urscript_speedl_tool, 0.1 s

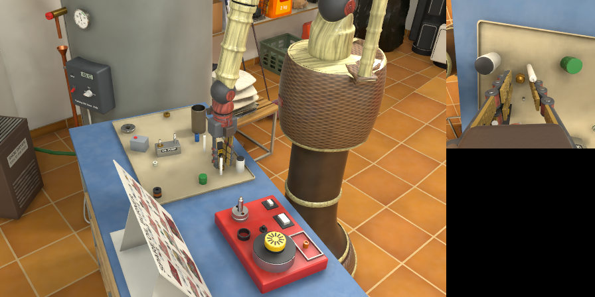R 16 953 1296, 0 100 0, -83 0 -56, 33. Base. Camera 997, 1 57 82, 100 -2 0

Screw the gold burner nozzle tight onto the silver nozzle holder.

speedl(in_tool([0.000, 0.000, 0.038, 0.00, 0.00, 0.00]), a=5)
rq_move(191)
set_base([0.000, 0.000, 0.00])
